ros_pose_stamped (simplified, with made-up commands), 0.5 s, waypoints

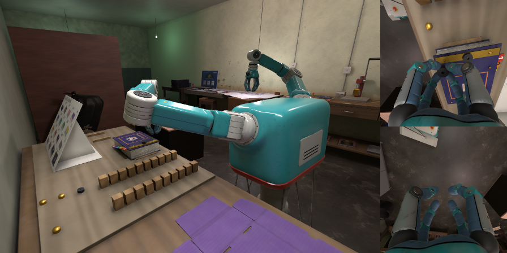R 389 -292 274, 0 -1 -100, 89 -46 0, 28, tips 0 -21 123, 21 0 123, 0 21 124, -21 0 123. L 426 408 120, 0 -1 -100, -64 77 0, 17, tips 0 14 123, 16 0 122, 0 -16 123, -14 0 123. Base. Camera -369 755 410, 78 -56 -30, -59 -81 -1
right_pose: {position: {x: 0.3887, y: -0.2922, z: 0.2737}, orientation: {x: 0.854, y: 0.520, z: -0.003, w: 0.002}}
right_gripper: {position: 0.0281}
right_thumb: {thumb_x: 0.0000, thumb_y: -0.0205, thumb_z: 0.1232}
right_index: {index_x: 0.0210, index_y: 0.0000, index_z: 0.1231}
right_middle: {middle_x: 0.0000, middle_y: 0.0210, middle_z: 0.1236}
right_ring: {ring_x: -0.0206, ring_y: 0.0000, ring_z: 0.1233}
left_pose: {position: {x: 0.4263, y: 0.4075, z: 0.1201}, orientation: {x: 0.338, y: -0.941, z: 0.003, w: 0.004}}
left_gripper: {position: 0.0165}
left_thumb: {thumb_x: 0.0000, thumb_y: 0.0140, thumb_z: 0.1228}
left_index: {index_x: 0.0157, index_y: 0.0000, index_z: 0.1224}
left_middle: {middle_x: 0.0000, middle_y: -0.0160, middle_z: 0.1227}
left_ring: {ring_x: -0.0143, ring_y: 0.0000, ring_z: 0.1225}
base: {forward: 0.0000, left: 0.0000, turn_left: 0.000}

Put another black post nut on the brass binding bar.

right_pose: {position: {x: 0.3888, y: -0.2922, z: 0.2737}, orientation: {x: 0.854, y: 0.520, z: -0.003, w: 0.002}}
right_gripper: {position: 0.0282}
right_thumb: {thumb_x: 0.0000, thumb_y: -0.0205, thumb_z: 0.1234}
right_index: {index_x: 0.0207, index_y: 0.0000, index_z: 0.1230}
right_middle: {middle_x: 0.0000, middle_y: 0.0203, middle_z: 0.1236}
right_ring: {ring_x: -0.0208, ring_y: 0.0000, ring_z: 0.1234}
left_pose: {position: {x: 0.4263, y: 0.4078, z: 0.1135}, orientation: {x: 0.378, y: -0.926, z: 0.004, w: 0.006}}
left_gripper: {position: 0.0020}
left_thumb: {thumb_x: 0.0000, thumb_y: 0.0052, thumb_z: 0.1181}
left_index: {index_x: 0.0017, index_y: 0.0020, index_z: 0.1154}
left_middle: {middle_x: 0.0020, middle_y: -0.0040, middle_z: 0.1167}
left_ring: {ring_x: -0.0022, ring_y: 0.0020, ring_z: 0.1165}
base: {forward: -0.0002, left: 0.0000, turn_left: 0.000}
